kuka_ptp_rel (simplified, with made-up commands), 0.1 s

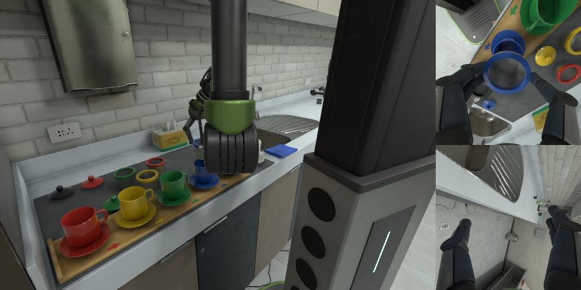R joints 34 -15 132 0 -98 0, 425 -456 253, 70 -48 -52, 43 -30 85, 126, tips 0 -75 146, 12 74 147, -12 74 147. L joints -21 -19 132 -40 -101 -113, 345 192 191, 0 0 -100, 54 84 0, 71, tips 0 43 145, 12 -45 147, -12 -45 147. Torso joints 799. Base. Camera -343 418 482, 85 -35 -39, -39 -92 -1

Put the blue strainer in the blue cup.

L: PTP_REL {A1 0.06, A2 -0.15, A3 0.01, A4 0.03, A5 0.15, A6 0.06}
L: GRIP(56.6)
